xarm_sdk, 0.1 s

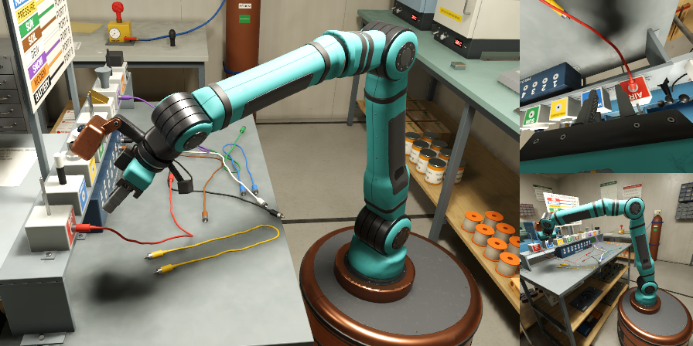R 783 357 997, 63 -8 -77, 13 99 0, 31. Base. Camera 594 1147 1521, -10 -86 -51, -99 10 4
arm.set_servo_cartesian([782.6, 357.2, 996.9, 179.8, 39.2, 172.2])
arm.set_gripper_position(243)
base.move(0.0, 0.0, 0.0)

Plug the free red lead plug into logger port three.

arm.set_servo_cartesian([759.7, 280.7, 990.2, 180.2, 42.0, 156.0])
base.move(0.1, 0.0, 0.0)
